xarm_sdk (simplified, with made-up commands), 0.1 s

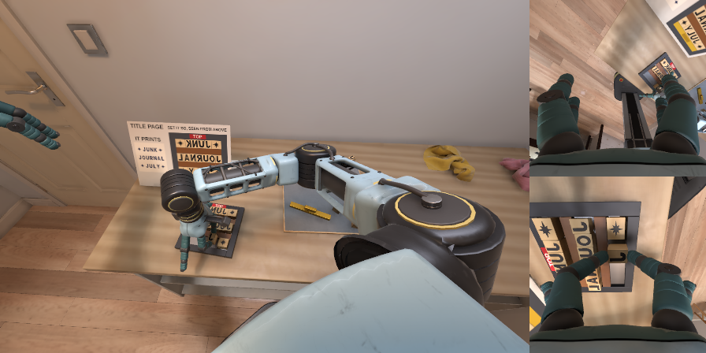R 399 -39 66, 0 0 -100, -70 71 0, 22, tips 19 -19 131, 19 19 131, -19 94 113, -19 -94 114. L 564 170 381, 0 0 -100, 0 -100 0, 112, tips 19 66 131, 19 -66 131, -19 -66 131, -19 66 131. Base. Head -36 50. Camera 117 -45 601, 52 -38 -77, -59 -81 0
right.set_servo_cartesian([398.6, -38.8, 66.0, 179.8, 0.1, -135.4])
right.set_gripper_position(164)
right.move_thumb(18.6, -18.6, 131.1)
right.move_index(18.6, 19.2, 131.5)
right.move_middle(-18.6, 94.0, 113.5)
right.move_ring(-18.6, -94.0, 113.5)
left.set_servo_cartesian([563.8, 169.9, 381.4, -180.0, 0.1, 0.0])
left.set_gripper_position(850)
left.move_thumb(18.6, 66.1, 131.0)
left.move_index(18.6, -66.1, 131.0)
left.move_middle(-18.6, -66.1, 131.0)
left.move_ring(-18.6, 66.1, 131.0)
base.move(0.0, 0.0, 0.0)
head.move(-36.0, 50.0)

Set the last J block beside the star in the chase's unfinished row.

right.set_servo_cartesian([399.0, -39.4, 61.5, 179.8, 0.0, -134.9])
right.set_gripper_position(52)
right.move_thumb(18.6, -12.9, 129.4)
right.move_index(18.6, 10.7, 128.7)
right.move_middle(-18.6, 94.2, 113.3)
right.move_ring(-18.6, -94.2, 113.3)
left.set_servo_cartesian([563.9, 170.2, 381.3, -180.0, 0.0, 0.0])
base.move(0.0, -0.1, 0.0)
